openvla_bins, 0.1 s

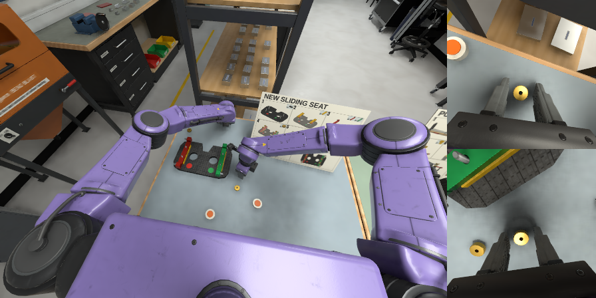R 95 109 706, 0 53 85, 53 -72 45, 42. L 13 -157 866, 1 4 100, 100 2 -1, 42. Base. Head 9 58. Camera 675, 0 -53 -85

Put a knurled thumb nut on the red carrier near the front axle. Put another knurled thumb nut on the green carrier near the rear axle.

128 128 128 128 128 128 115 128 128 128 128 128 128 115 128 128 128 128 128
